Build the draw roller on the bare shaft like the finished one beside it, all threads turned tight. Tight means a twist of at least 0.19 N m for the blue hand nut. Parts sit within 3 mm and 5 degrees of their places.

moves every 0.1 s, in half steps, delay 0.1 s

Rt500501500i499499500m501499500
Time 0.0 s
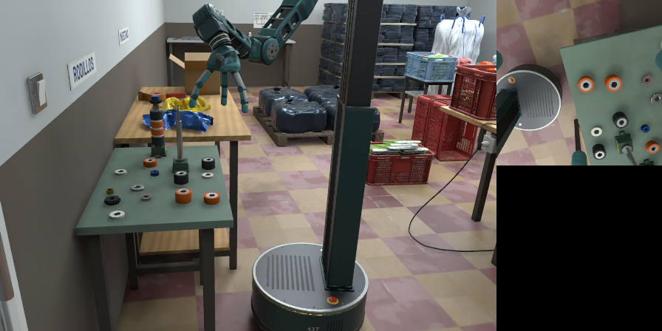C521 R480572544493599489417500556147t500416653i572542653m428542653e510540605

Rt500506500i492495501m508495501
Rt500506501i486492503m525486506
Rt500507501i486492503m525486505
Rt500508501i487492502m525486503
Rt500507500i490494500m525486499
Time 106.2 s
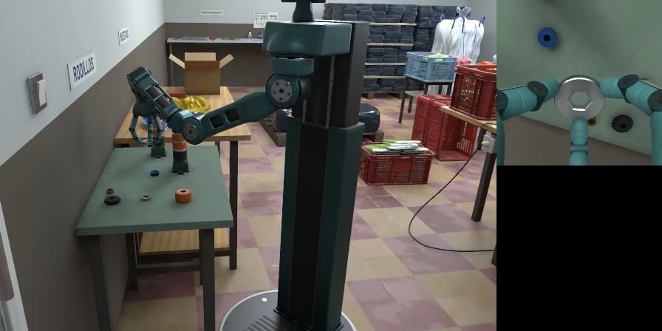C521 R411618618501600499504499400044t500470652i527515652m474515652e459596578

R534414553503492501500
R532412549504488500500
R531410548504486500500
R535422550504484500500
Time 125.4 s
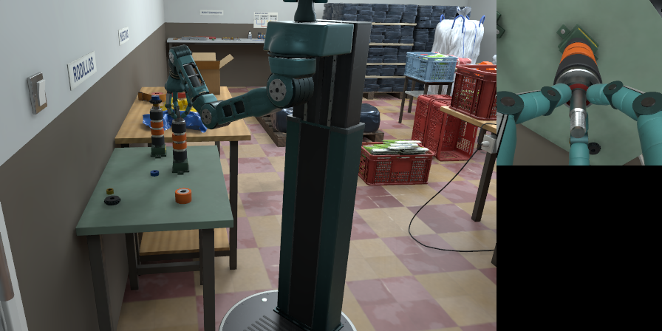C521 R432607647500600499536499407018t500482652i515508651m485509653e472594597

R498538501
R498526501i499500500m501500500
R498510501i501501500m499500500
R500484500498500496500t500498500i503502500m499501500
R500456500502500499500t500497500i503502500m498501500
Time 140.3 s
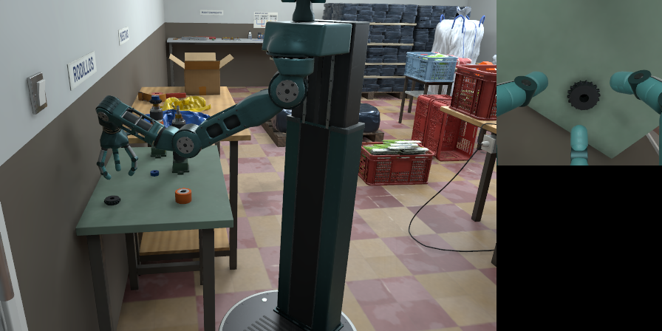C521 R388644573503600500536499407066t500458653i536521653m464521653e456605550

R484526463501498506500
R492512482
R498504494
hold
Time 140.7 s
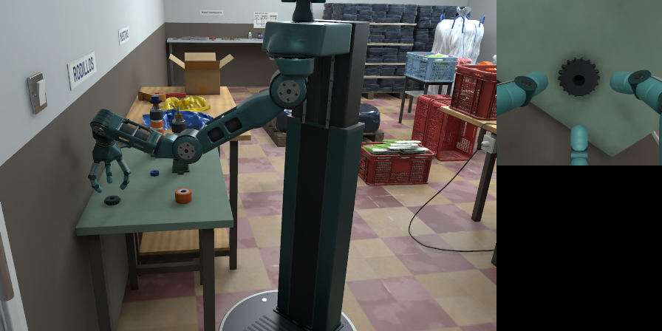C521 R386648568500600500536500407066t500458653i536521653m464521653e456606547

hold
R502516499
R502536499
R500546500
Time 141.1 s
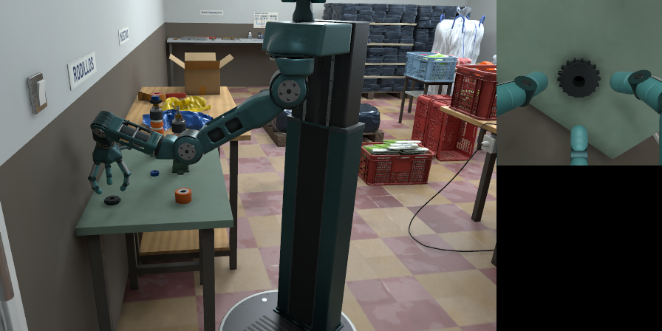C521 R386653568500600500536500407066t500458653i536521653m464521653e457607547

R500544500
R500538500
R500530500
R500516500
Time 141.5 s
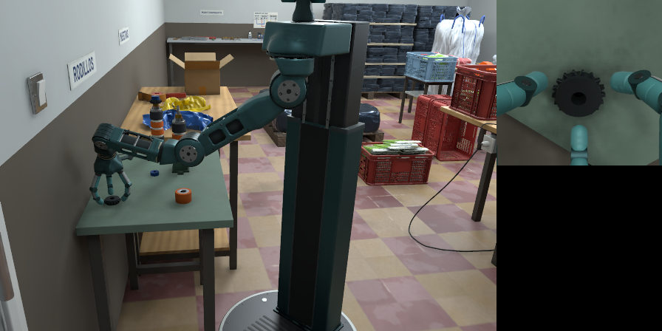C521 R386660568500600500536500407066t500458653i536521653m464521653e458608547

R500506500
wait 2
Rt500503500i498499500m503498500
Rt500505500i496497500m505497500
Rt500505500
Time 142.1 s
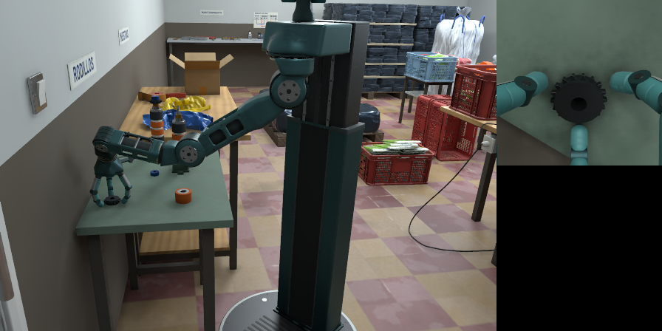C521 R386661568500600500536500407064t500459653i535520653m465520653e458608547

Rt500505500i496497500m505497500
Rt500505500i496497500m505497500
Rt500505500i496497500m505497500
Rt500502500i496497500m505497500
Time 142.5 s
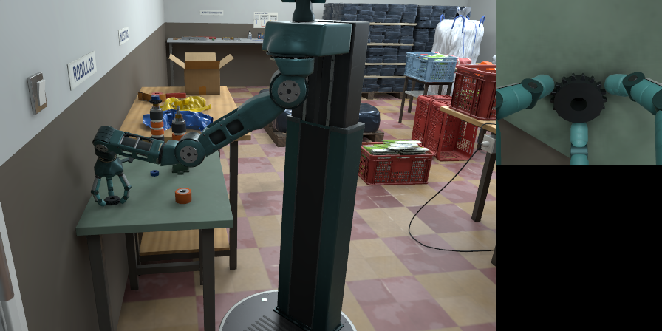C521 R386661568500600500536500407050t500466653i529517653m472516653e458608547

Ri499499499m502499499
Rt500505498i495497498m506497497
Rt500509497i491495497m510494496
R500496500t500510497i488493496m512493496
R500482500
R501464502
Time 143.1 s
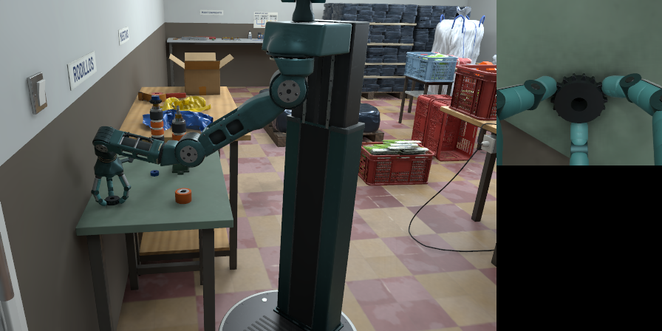C521 R386660568500600500536500407048t500467652i528516652m473516652e458608547

R502444506
R508430514
R518426538500504500500
R529430562500508500500
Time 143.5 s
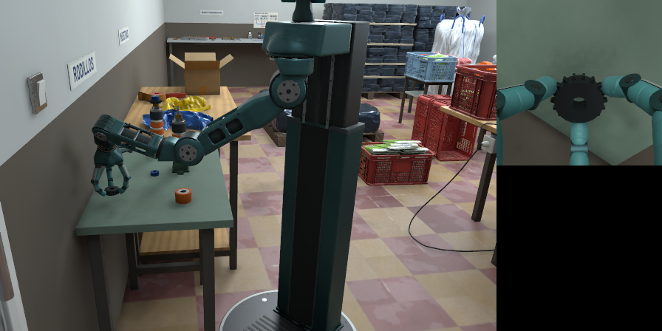C521 R387648570500600500536500407048t500467652i528516652m473516652e457607549

R533430573500510500500
R535430572501508497500
R536430569501508497500
R536430569500506500500
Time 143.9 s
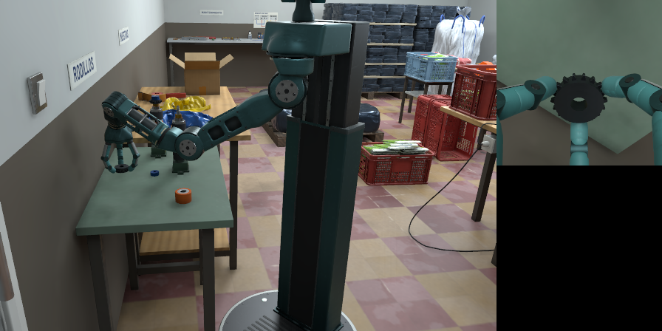C521 R394633586500600500530500405048t500467652i528516652m473516652e457604558

R537432571500504500500
R540432572499504498500
R541432570
R540430568502500499500
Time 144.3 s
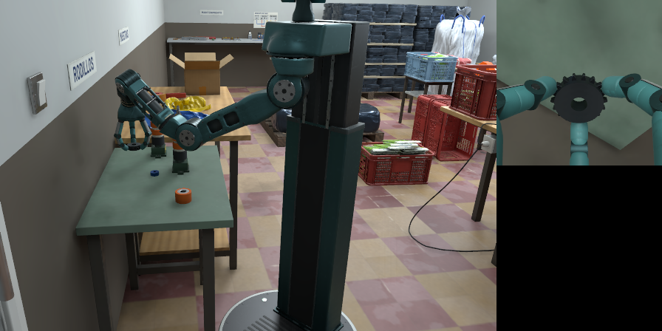C521 R402618602501600500527499404048t500467652i528516652m473516652e457599568

R537428567503500501500
R536426565503500501500
R536426565504498500500
R538430569504496500500
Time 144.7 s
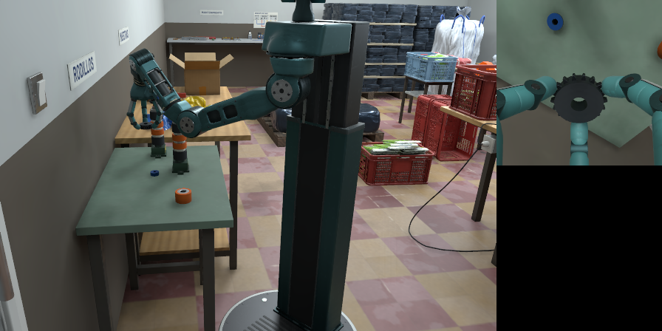C521 R411601618500600502527502404048t500467652i528516652m473516652e457591579

R544440572
R549450575
R553464573498500501500
R552478567496500500500
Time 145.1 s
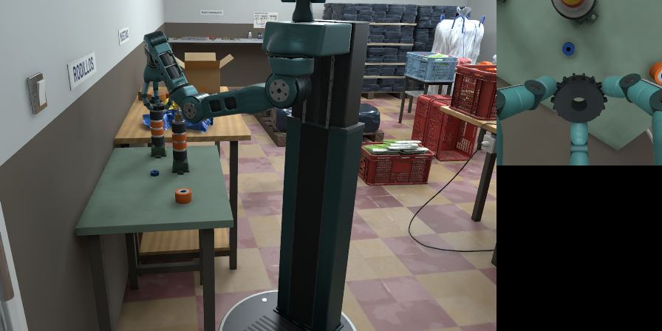C521 R419591632500600502529502404048t500467652i528516652m473516652e461583590

R544488551
R530494535498500501500
R516496517
hold
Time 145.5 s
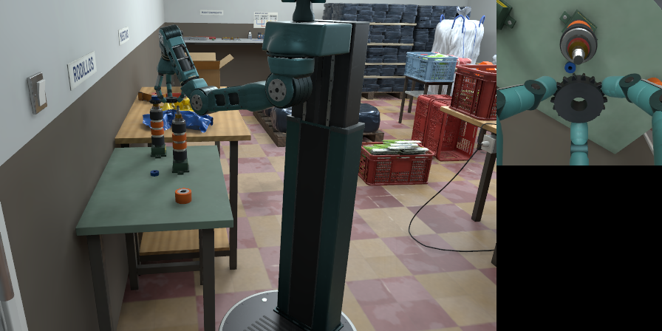C521 R428589642500600500528500404048t500467652i528516652m473516652e466581597

hold
hold
hold
R509500511499500498500
R517502519
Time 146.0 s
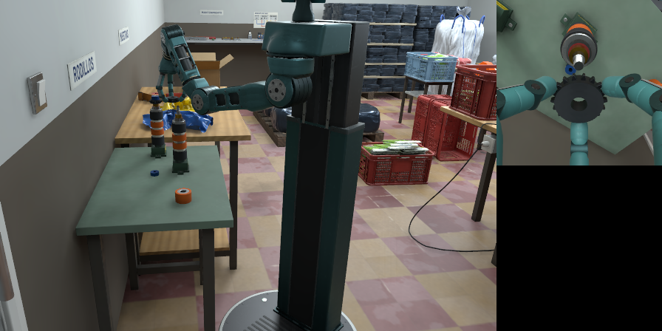C521 R428589643500600500529500404048t500467652i528516652m473516652e466581597

R519504520
R514508513
R510512509
R506516504
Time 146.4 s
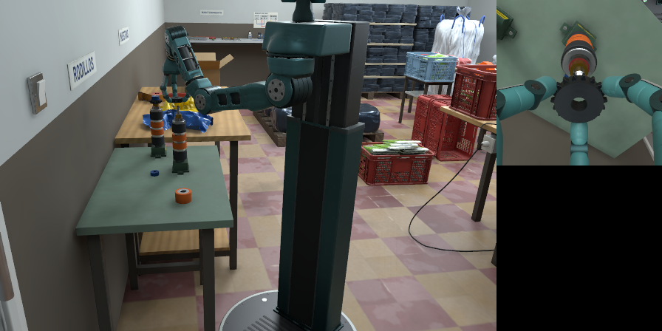C521 R431591646500600499529499404048t500467652i528516652m473516652e468582599

R503520501
R500522500
R500520500
R499520498
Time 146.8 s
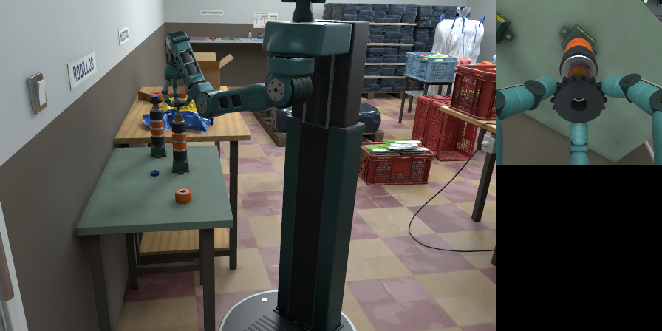C521 R432595647500600500529499404048t500467652i528516652m473516652e469586599

R499518498
R500518500
R502520499
R502520499
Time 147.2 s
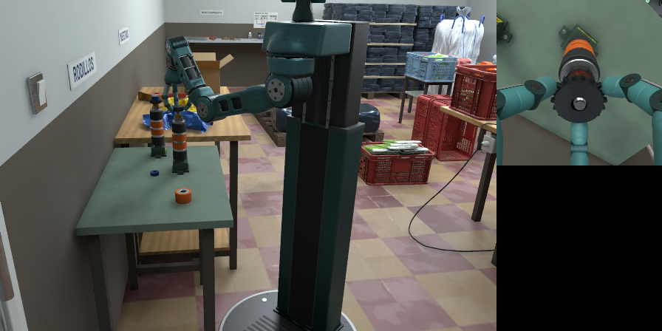C521 R432600647501600499529499404048t500467652i528516652m473516652e470589598

R500512500
hold
hold
hold
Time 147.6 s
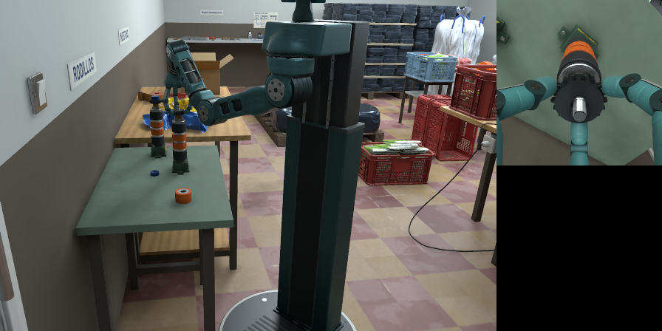C521 R432602647500600500529499404048t500467652i528516652m473516653e470591598

Rt500505499i495496498m506496498
Rt500499500i499500500m501500500
Ri501500500m499500500
Rt500498500i501501500m499501500
Rt500498500i502501500m498501500
Rt500497500i502501500m498501500
Rt500494500i506503500m493504500
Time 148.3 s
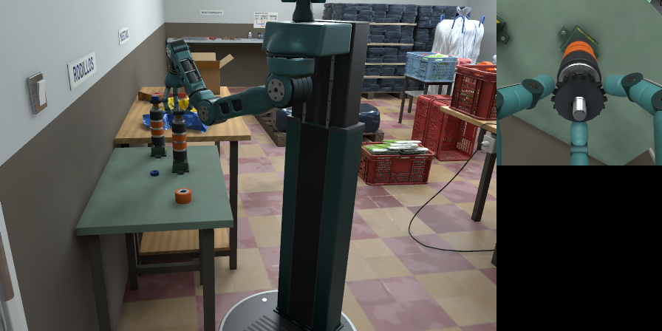C521 R432602647500600500529500404053t500464653i531518652m471517653e470591598

hold
hold
hold
hold
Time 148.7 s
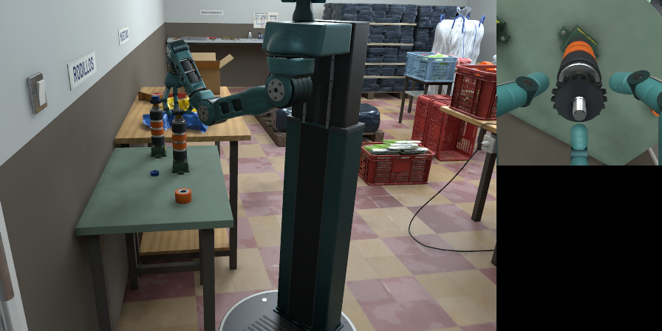C521 R432602647500600500529499404066t500459653i536521653m464521653e470591598

hold
R500494500
R500482500
R500468500
R500454500
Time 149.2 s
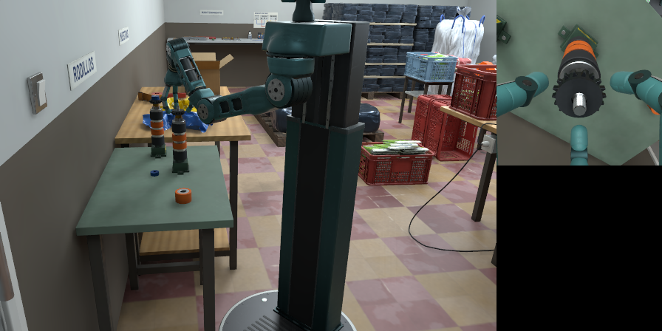C521 R432597647500600500529499404066t500459653i536521653m464521653e470588598

R502450499
R501458497
R500474500
hold
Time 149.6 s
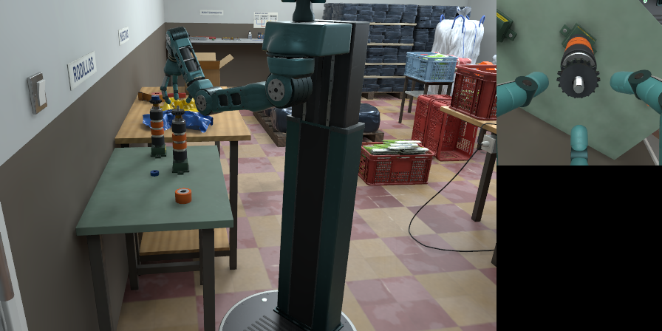C521 R432590647500600500529500404066t500459653i536521653m464521653e468581600

R500498500
hold
hold
R486488488500496496500t500505500i496497500m505497500
R470482476499490494500
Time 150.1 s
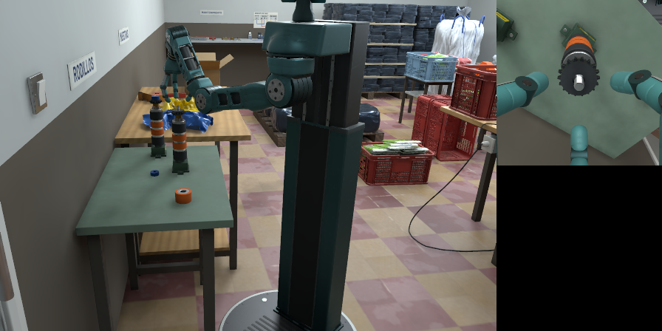C521 R431589646502600499530499404065t500459653i536521653m465520653e467580599

R450498458496484491500t500505500m505497500
R437522449491480489500t500505500i496497500m505497500
R436550447491478489500t500505500i496497500
R445572452492478491500t500501500i499499500
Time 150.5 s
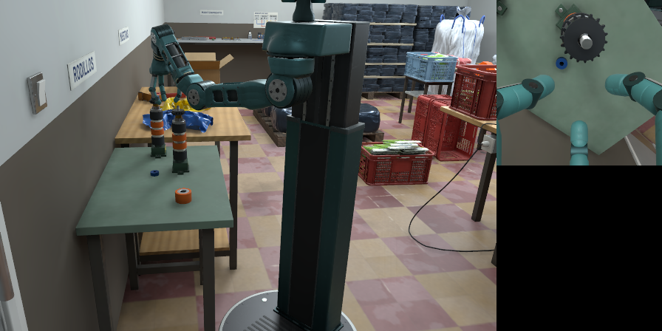C521 R419593636510599495542492410051t500467653i530517652m471517653e461577593

R454590463492478492500t500505499i495497499m506496498
R461598475496478495500t500501500i498499500m501500500
R465602484501480502500
R470604491503484507500
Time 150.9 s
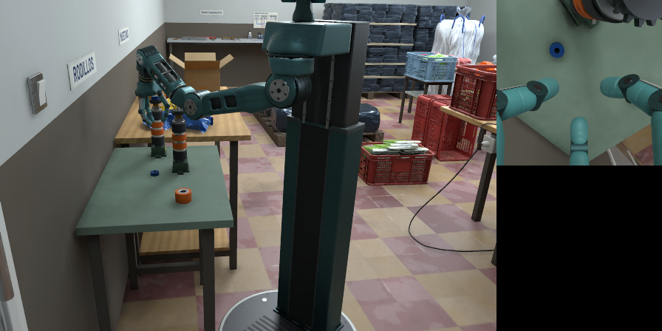C521 R409616629514599495557488419046t500469652i527516652m473515653e460586587

R476606495503486512500
R484606498504488514500
R498600505504492514500
R509590511504492514500
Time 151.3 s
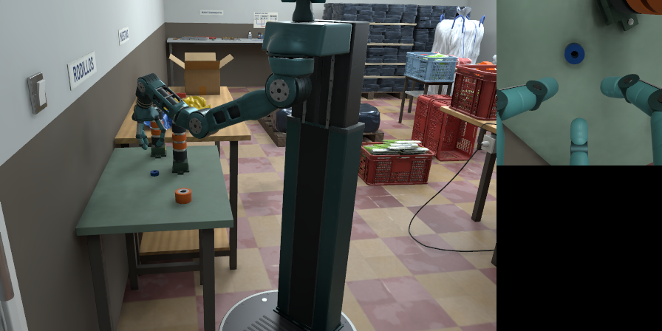C521 R406636629507600497564494423046t500469653i528516652m473516653e465601583

R514570512503494512500
R513548510504496509500
R507524506
R501506502501500502500
